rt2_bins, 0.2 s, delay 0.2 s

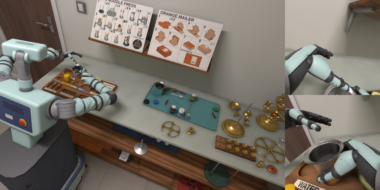R 603 62 64, 2 87 -49, 100 1 5, 64, tips 14 -3 105, 18 74 106, 4 73 105. L 659 83 150, 15 -86 -48, -98 -18 1, 81, tips 13 9 104, 18 -85 105, 3 -87 105. Base. Camera -376 -799 1056, 68 20 -70, 36 -93 9

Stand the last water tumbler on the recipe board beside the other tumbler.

0 127 112 134 128 128 128 0 128 128 129 128 128 128 128 128 129 128 126 128 128 128 128 1 128 128 128 128 128 128 128 128 128 128 128 128
